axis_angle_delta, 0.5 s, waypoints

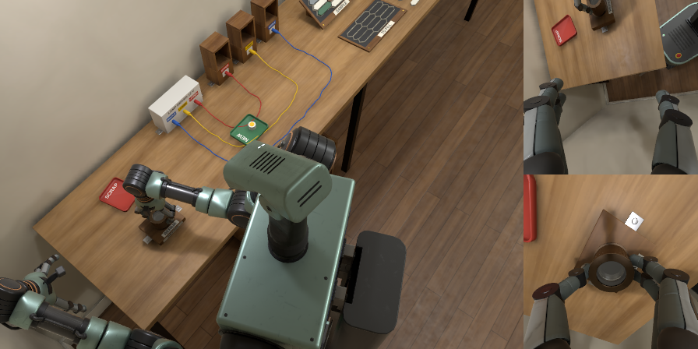R 543 -216 55, 1 0 -100, -98 -21 -1, 50, tips 0 -34 145, 12 33 146, -12 33 147. L 615 99 252, 3 -43 -90, -77 57 -30, 126, tips 0 75 145, 12 -74 147, -12 -74 147. Base. Camera -25 295 1368, 19 -49 -85, -96 -28 -5

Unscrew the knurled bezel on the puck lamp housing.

right position: -0.1 0.1 0.1; rotation: 0.00 0.01 1.00 28.5; gripper: 3.5; thumb: 0.0 2.5 -0.7; index: 0.0 -2.0 -0.5; middle: 0.0 -2.0 -0.5
left position: 0.0 0.0 0.0; rotation: 0.63 0.74 0.22 0.1
